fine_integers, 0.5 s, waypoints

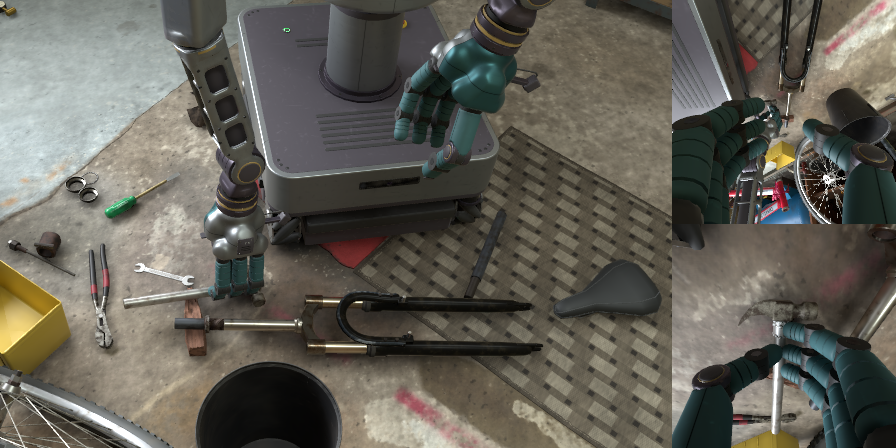R 406 -372 51, 12 -12 -99, 98 20 9, 0, tips 0 -17 227, 37 11 231, 0 8 231, -37 6 231. L 499 -13 514, 0 -29 -96, 100 -6 2, 59, tips 0 45 232, 37 -41 234, 0 -42 235, -37 -41 234. Camera 1372 -420 1402, -62 18 -76, 20 98 7
40561,-37249,5115,18892,22982,-288,0,0,-1704,22674,3685,1066,23143,0,845,23147,-3685,638,23094,49938,-1337,51391,21168,19972,-2979,5875,0,4475,23194,3685,-4106,23417,0,-4230,23495,-3685,-4138,23418

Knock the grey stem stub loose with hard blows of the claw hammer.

40387,-37202,3515,18854,23043,-251,0,0,-1491,22763,3685,1175,23248,0,1070,23253,-3685,1068,23214,50034,-1403,51384,21172,19983,-2977,5886,0,4531,23181,3685,-4149,23402,0,-4274,23492,-3685,-4179,23405
